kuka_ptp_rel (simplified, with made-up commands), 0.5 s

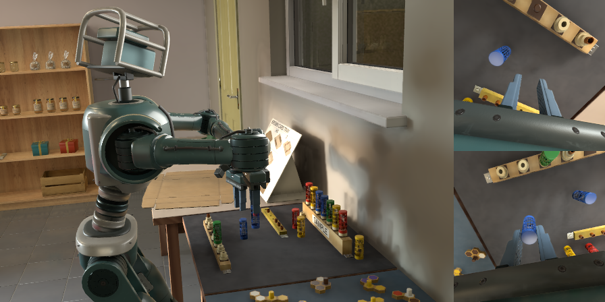R joints 93 36 -98 116 -90 83 -100, 381 -103 155, 0 0 -100, -1 100 0, 24. L joints 79 35 -94 116 78 -84 98, 372 101 93, -1 0 -100, -29 96 0, 27. Torso joints 411. Base. Camera 92 -1508 670, 15 96 -23, 99 -16 -5

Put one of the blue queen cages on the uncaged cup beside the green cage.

R: PTP_REL {A1 2.68, A2 -14.12, A3 2.65, A4 5.87, A5 3.41, A6 0.61, A7 19.78}
R: GRIP(21.3)
L: PTP_REL {A1 2.10, A2 6.54, A3 0.28, A4 -14.37, A5 4.30, A6 2.57, A7 -31.57}
